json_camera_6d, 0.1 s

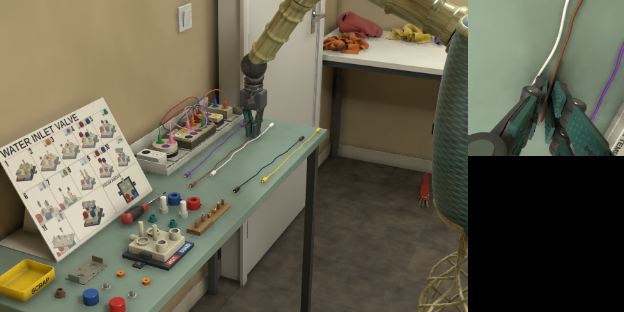R 65 -87 2351, 0 91 41, -91 -17 39, 10. Base. Camera 906, 0 -91 -41
{"arm": {"position": [0.065, -0.087, 2.351], "rotation": [-0.425, 0.374, -0.824, -0.905, -0.174, 0.388], "gripper": 0.010}, "base": [0.000, 0.000, 0.000]}

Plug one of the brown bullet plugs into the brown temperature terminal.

{"arm": {"position": [0.060, -0.119, 2.340], "rotation": [-0.497, 0.361, -0.789, -0.866, -0.264, 0.425], "gripper": 0.000}, "base": [0.000, 0.000, 0.000]}
